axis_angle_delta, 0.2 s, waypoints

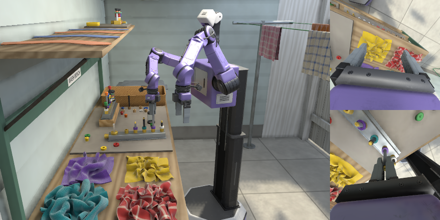R 448 24 175, 0 -1 -100, -66 -75 0, 11. L 405 426 291, 0 0 -100, 0 100 0, 94. Base. Camera 823 1552 749, -27 -90 -33, -96 28 0

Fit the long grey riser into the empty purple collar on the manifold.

right position: 0.0 0.0 -1.7; gripper: 0.0
left position: 0.0 0.0 0.0
base: 0.0 0.0 0.0
